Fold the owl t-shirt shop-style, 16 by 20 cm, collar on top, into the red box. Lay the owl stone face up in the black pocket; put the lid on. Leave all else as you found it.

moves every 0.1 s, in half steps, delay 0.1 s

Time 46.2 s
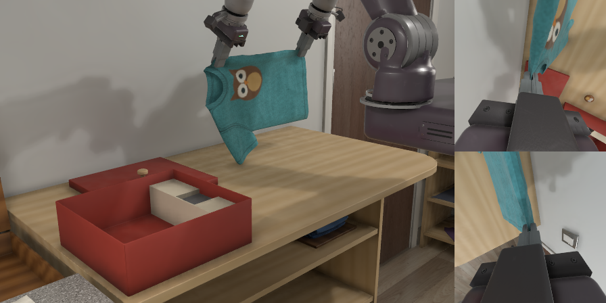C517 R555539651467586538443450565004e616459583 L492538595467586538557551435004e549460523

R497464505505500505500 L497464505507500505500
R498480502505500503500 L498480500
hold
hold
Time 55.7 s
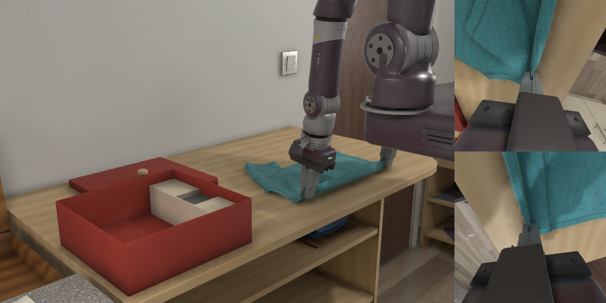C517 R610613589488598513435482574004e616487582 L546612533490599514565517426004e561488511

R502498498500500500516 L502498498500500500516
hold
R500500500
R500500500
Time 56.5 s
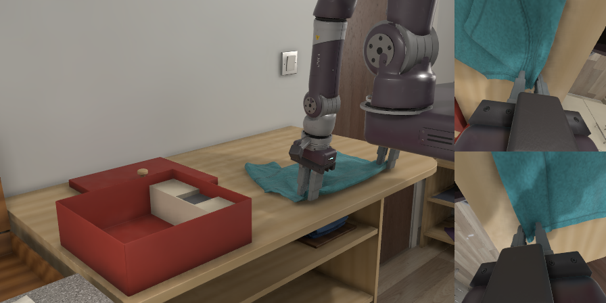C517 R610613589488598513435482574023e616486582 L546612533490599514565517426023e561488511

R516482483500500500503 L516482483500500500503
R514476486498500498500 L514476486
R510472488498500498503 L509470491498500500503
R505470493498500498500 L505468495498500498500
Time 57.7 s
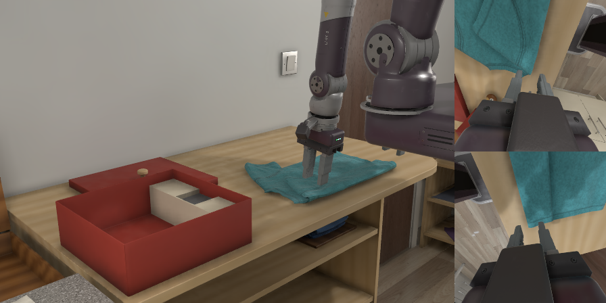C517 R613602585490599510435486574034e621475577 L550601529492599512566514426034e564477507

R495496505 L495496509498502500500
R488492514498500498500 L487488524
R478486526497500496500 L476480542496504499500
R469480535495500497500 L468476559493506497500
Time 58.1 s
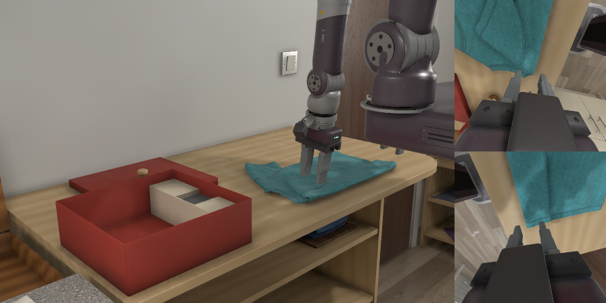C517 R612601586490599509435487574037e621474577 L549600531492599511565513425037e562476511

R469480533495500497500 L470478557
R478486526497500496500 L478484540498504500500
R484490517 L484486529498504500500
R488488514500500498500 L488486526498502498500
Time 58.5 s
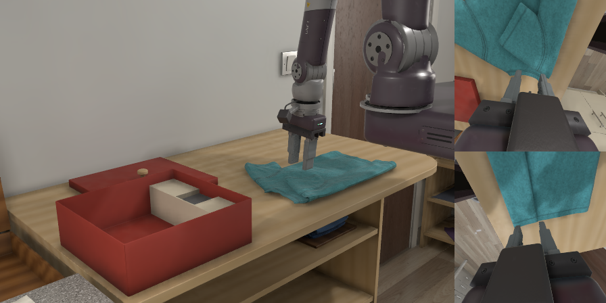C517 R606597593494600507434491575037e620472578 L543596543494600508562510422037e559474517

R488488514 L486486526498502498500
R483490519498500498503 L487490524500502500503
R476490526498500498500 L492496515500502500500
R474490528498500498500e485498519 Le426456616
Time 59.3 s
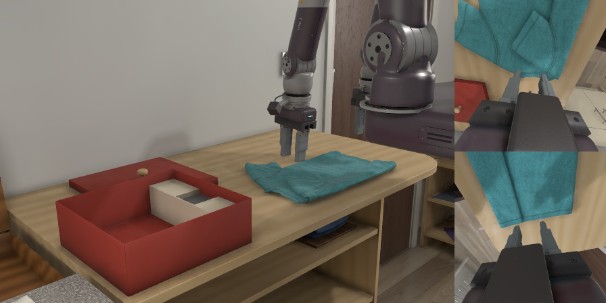C517 R598594602496600504434495575040e616471582 L539593549495600506561508421040e558474519

Le428454612
Le428454612
Le428454612
R502498498 Le428454612
Le428454612
Le428454612
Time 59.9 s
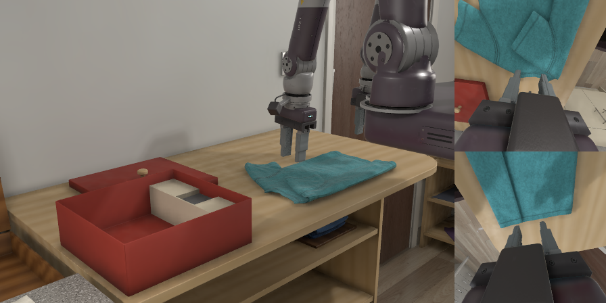C517 R599594601496600504434494575040e616471582 L539593549495600506561508421040e558474519

Le428454612
Le428454612
Le428454612
Le428454612
Le428454612
Le428454612
Le428454612
Le428454612
R502498498 Le428454612
Le428454612
Le428454612
Le428454612
Le428454612
Le428454612
Le428454612
Le428454612
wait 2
R493500507 L492500517500504500500
R485502519 L481502537500510498500
R474504530498500498500 L472506557498514498500
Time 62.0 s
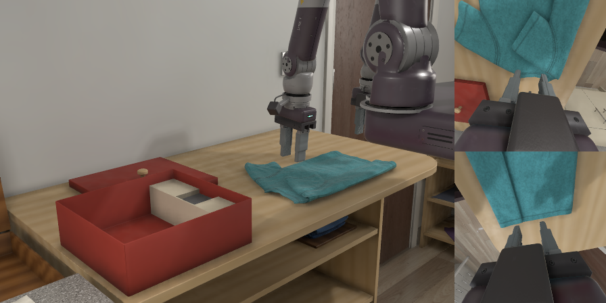C517 R598594602496600504434494575040e616471582 L539593551495600506560508420040e558474520

R467506535 L464508572498518498500
R463508538498500498500 L463508578496520499500
R465506538498500498500 L463506576498520498500
R466504540 L463506576498520498500
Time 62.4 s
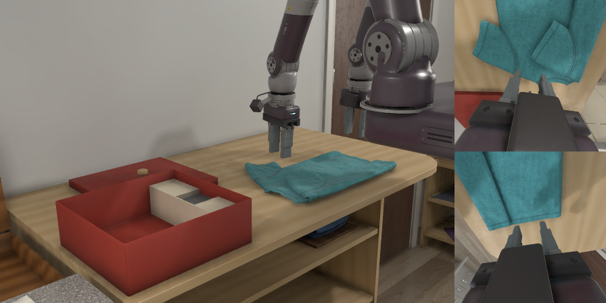C517 R591596610498600502434497575040e613475586 L531595565498600504549504413040e553481529

R465504538500502498500 L463506576498520498500
R463506538498502498500 L463506578498520500500
R465506538498500498500 L463508574500518500500
R474504530 L470506559500514498500
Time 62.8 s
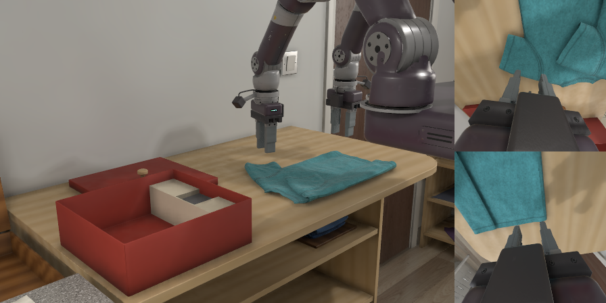C517 R584597618499600501435499576040e609480591 L523597582499600501536501407040e548491539

R483502519 L480502539500510500500
R491498507 L491498520
R500498500500500500500 L499498504
R502498498
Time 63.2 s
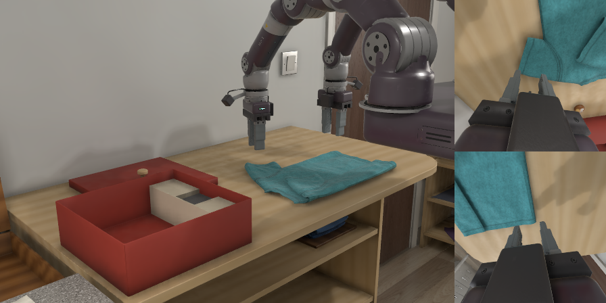C517 R579598624500600500434500575040e607484593 L519598592500600500528500404040e546498544

L502498498500500500500
hold
hold
R502510498500500500497 L502510500500506500497
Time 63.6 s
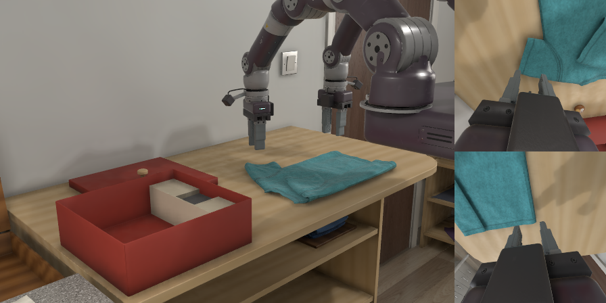C517 R579598624500600500434500575040e607484593 L519598592500600500528500404040e546499544

R503524495500500500493 L505524503500510500493
R506538497 L505538507502516500500
R506546497 L505546507502518500500
R504550497 L505550503500514500500
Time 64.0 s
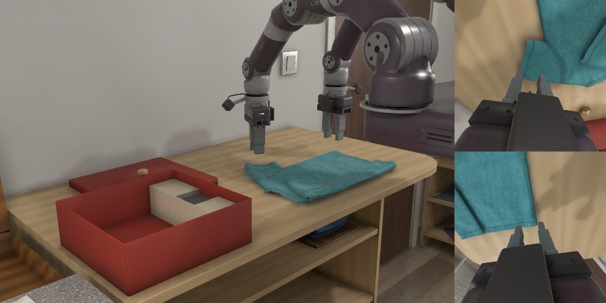C517 R580603623500600500434500575033e606487594 L519603593500600500521500402033e546503545

R502550498 L504548501500508500500
R504540497 L502538500
R502526498 L502524498
R502510498 L500510498
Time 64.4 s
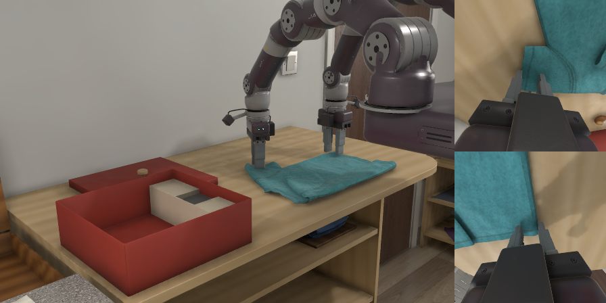C517 R580614623500600500434501575033e604496597 L520613594501600500514500401033e545511548

R502502498502500500497 L502502498500500502497
R502500498500500500496
hold
R500500500500500502503
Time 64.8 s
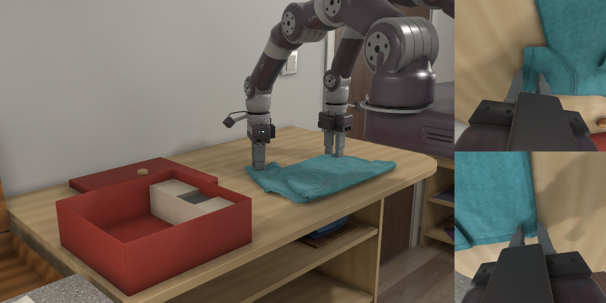C517 R581615623500600500434500575029e603497597 L520614595500600500514500401030e545512548

hold
R500500498
hold
L501502496500500498503
L501502496500500498503
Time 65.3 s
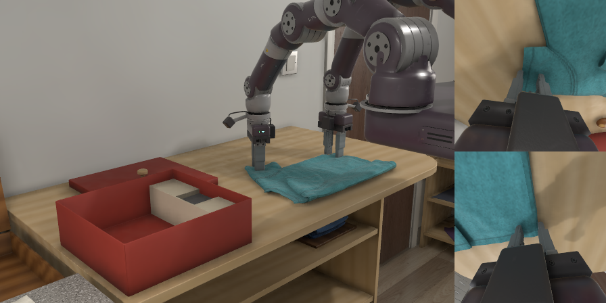C517 R580615623500600500434500575032e603497597 L520614595500600500514500401030e545512548

hold
L499502496500500500497
R502500498500500500495 L501502496500500500494
R503500495 L501502494
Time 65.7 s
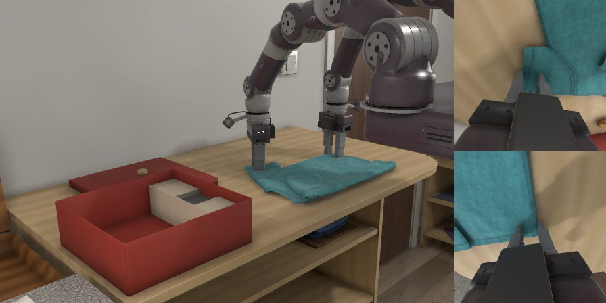C517 R580615623500600500434500575032e603497597 L520614595500600500514500401030e545512548

R503500495500500500494 L503502491500498500494
R505500493 L502502490
R505502493500500500495 L502502490498500500495
R505500493 L502502488
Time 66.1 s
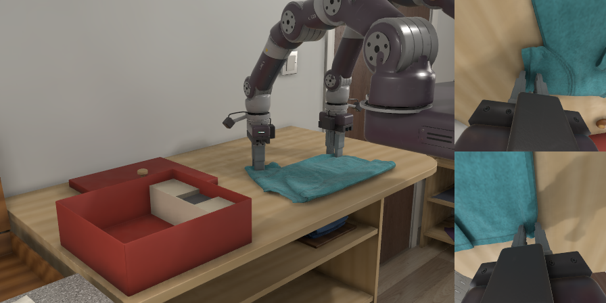C517 R581615623500600500434500575021e604496597 L520614594500600501515501401021e545511547

R505500493500500500494 L502502488500500500494
R505502493 L502502488
R507502493500500500497 L504502489498500498497
R507500491 L504502489
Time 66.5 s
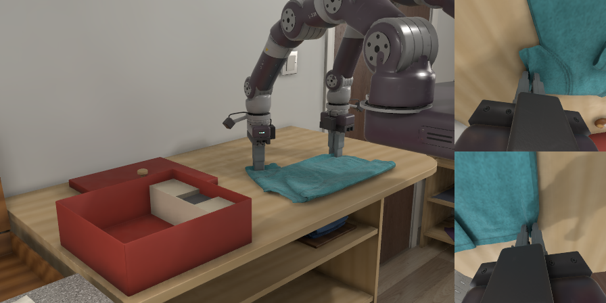C517 R582615622500600500434500575010e604496597 L520614592500600501514501401011e545510547

R505502493 L503502491500500500500
hold
hold
R503500495500500500495
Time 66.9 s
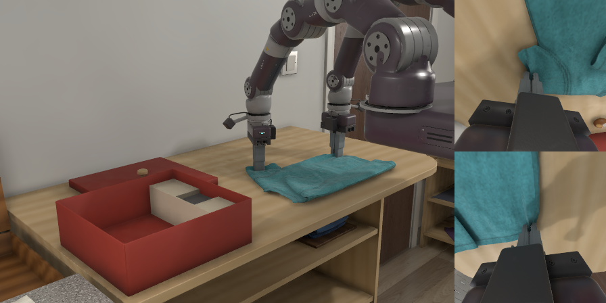C517 R582615621500600500434500575005e604496597 L520614592500600501514501401006e545510546

hold
L503502493
hold
hold
hold
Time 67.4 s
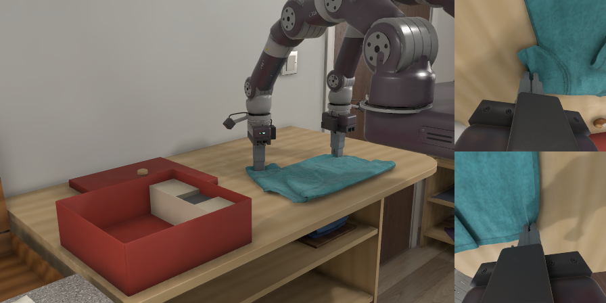C517 R582615621500600500434500576003e604495597 L520614591500600501514501401006e545509546

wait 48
R503496495502500502500 L503492493500494500500
R503490495505500503500 L505478491502488500500
R503482495507500505500 L507462491504484501500
R503478495507500507500 L509454491505480503500
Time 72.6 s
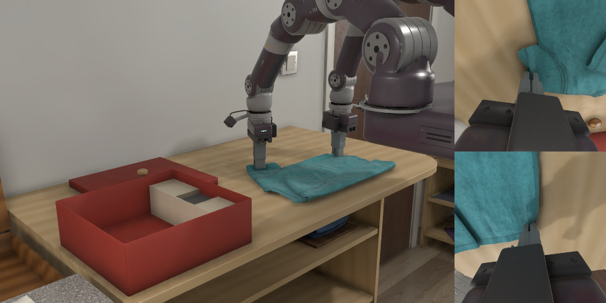C517 R583614620498600502435497576003e605494596 L521611591500600502520502402006e545507545

R505480495507500507500 L514452486505476503500
R505482495507500507500 L515454481507476503500
R505484493509500507500 L519458477506478501500
R507486491509500507500 L522462472506478501495
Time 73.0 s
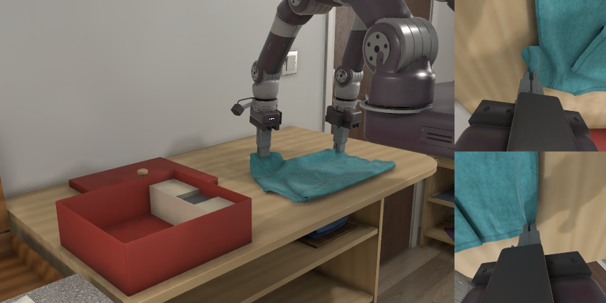C517 R583610620493599508435490575003e607489594 L523602588496600507536508407006e548496542

R507488491507500507500 L526468470506476501500
R509488491507500507500 L527470468506476501500
R509490491507500507500 L529474467506478499500
R509492491507500507500 L531478465506480499500
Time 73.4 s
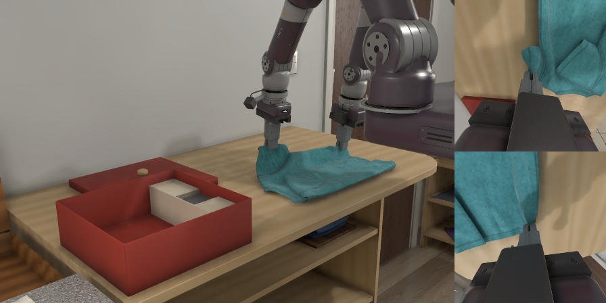C517 R585608618488598513436482574003e608486592 L529595581494599511551513415004e553486536

R509494491507500507500 L531484465506478499500
R509494491509500507500 L533490463506478499500
R509494491509498507500 L534494460508478499500
R510496488507498507500 L534498460508478499500
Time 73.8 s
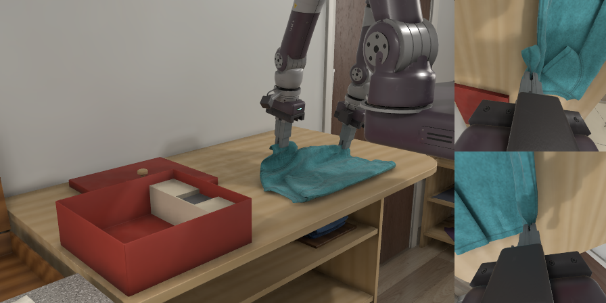C517 R587607616483597519437475573003e610484590 L536592574492598516564517425004e557479530

R510496488507500507500 L533502463508478499500
R510498488507500507500e498498502 L531506465508478497500e517498475
R509500491507500507500e495502505 L531512465508478497500e515502478
R507504491509500509500 L531516465508478497500
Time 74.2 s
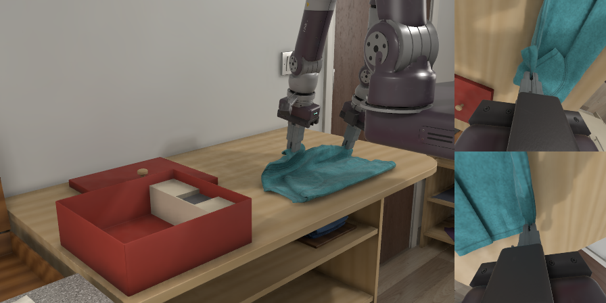C517 R588606614478595524438468571003e611483589 L542593566491597521576520438004e561476524

R509504491509500509500 L529522465510478497500
R509504491509500509500 L527526468510476497500e510512497
R507506493509500507500 L526532472510476497500e503518506
R507508493509500507500 L523536478511476494500e498524514
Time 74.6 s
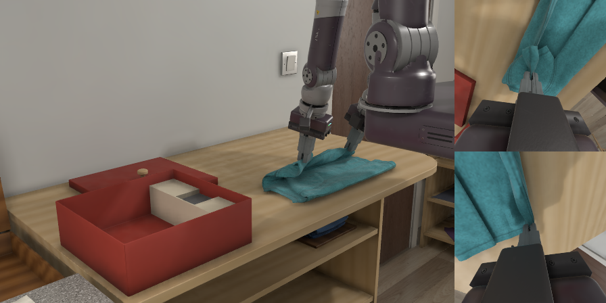C517 R590607612472591530440459569003e611485589 L548598559489596525586522454004e564478522

R505510495507500509500e498510500 L517540481511476494500e498532512
R503512495507500509500 L512538486511476494500
R503510495507500507500 L508530489508480497500
R502506498507500505500 L505520493506486497500
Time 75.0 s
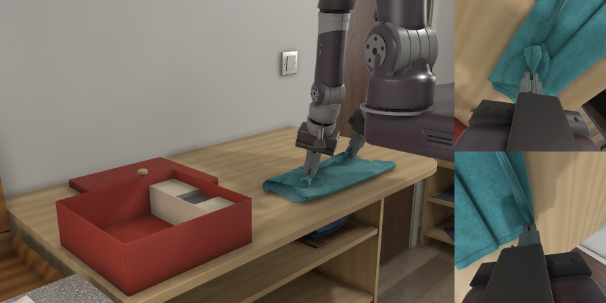C517 R591610611467588535442452566003e610489590 L551607556488594531594521471004e563484524

L503512495
L502504498502498500500
hold
L500498498
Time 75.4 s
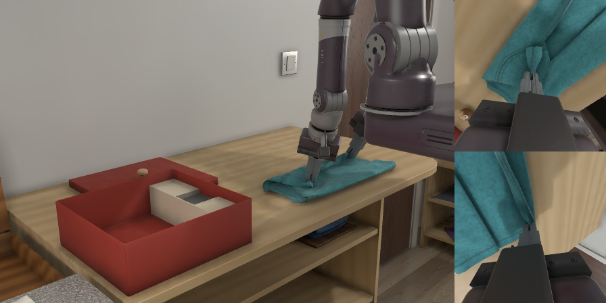C517 R591611611466587537443450565003e610491590 L552609555488594532595521476004e563487526

R502498498500500500523 L500498498500500500522
R505494493 L500496498
R509492491 L502496500
L502496500
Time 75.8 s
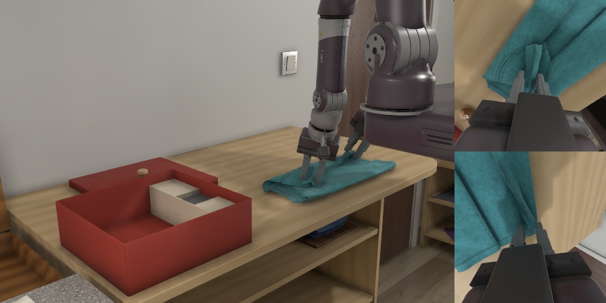C517 R591610611466587537443450565026e610491590 L552609555488594532595521476026e563487525

hold
R502498498
hold
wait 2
R505500493495500497500 L509498495498500498500
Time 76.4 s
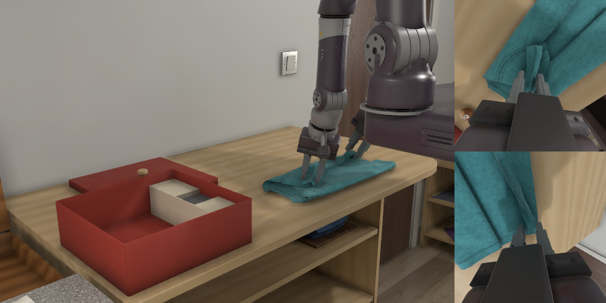C517 R592610610466587537443450565026e611490589 L552609555488594532595520476026e563487525

R508502489488500490500 L519498493495500497500
R514502486483500484500 L527498492493500495500
R517500481481500483500 L535498489491500493500
R519500479481500483500 L537496488489500494500
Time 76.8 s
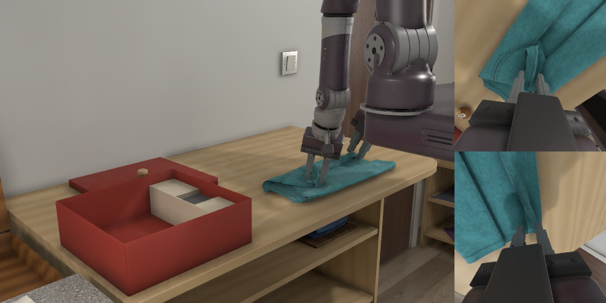C517 R593610608472591530440459569026e611488589 L555609554490595529595518475026e565486526

R519498479483500482500 L537494488489502494500
R517490479483500484500 L533490491491502493500
R513482482486500488500 L527482492491504495500
R510474486491500491500 L517474493491506497500
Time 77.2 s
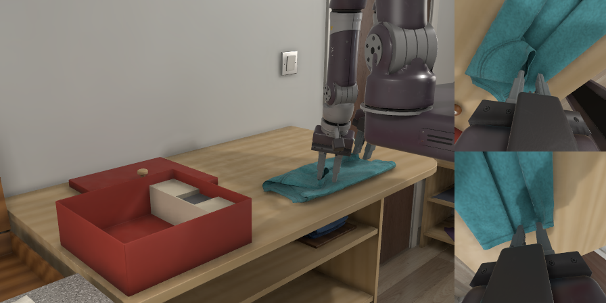C517 R597610604484597518436476573026e611484589 L562608552494597522596511474026e569484527

R507468491495500495500 L510468497494508499500
R505464493495500495500e509482493 L508468497494508499500e504470499
R505464495495500497500 L506468497494506499500
R504472497495500497500 L504476497494506499500
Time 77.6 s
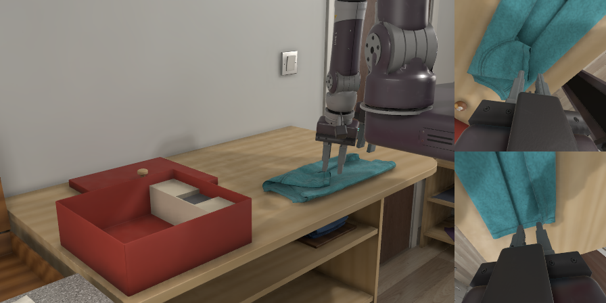C517 R599604602489599512435483574026e613478586 L565601552496599517594509468026e571478525

R503482495 L504482497
L502490498498502500500
R501496496 L502496498
hold
